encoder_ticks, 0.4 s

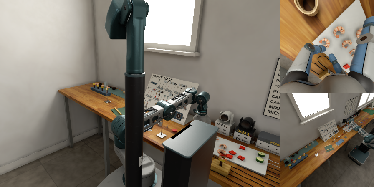R joints 19 84 74 13 69 87 1, 18 -538 929, -6 -7 -100, -99 -12 7, 20, tips 0 -20 158, 124 0 138, 0 19 157, -124 0 138. Torso joints 587. Base. Camera -364 475 1558, 64 -70 -33, -73 -68 2
2263,3009,2885,2196,2834,3039,2054,20,0,-20,158,124,0,138,0,19,157,-124,0,138,587,0,0,2048

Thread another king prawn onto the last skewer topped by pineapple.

2262,3011,2906,2175,2840,3034,2062,20,0,-19,158,124,0,138,0,19,157,-123,0,138,587,0,0,2048
